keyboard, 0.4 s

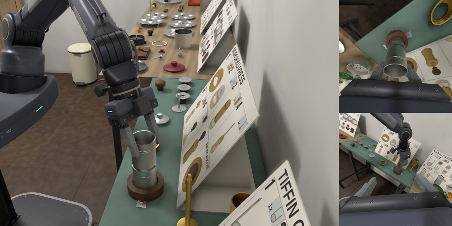R -378 284 573, 87 44 20, 38 -37 -85, 110. L -55 429 583, 30 92 -26, 65 0 76, 57. Base. Camera 567, 0 51 86, 100 0 0

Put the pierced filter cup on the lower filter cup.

L> f6 x10
